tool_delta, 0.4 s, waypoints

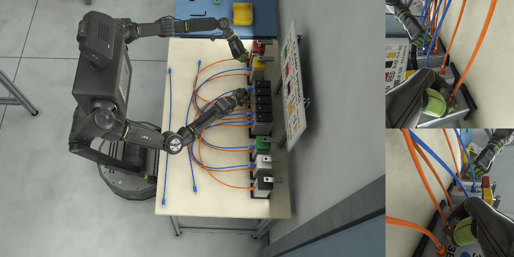R 254 1552 858, 73 68 -2, 3 -1 100, 2, tips 14 35 124, 17 60 126, 7 45 62, -10 43 56, -22 42 51. L 266 1552 1124, 73 68 -2, 3 -1 100, 4, tips 14 -34 125, 17 -59 126, 7 -46 62, -10 -43 55, -22 -42 51. Base. Camera 1607, -1 91 42, 100 1 0

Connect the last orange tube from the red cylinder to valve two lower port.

R498501486500500500512t501491500i499507500m500498507r500498506l500498505 L498500488500500500511t501508500i498492500m500502506r500502506l500503504
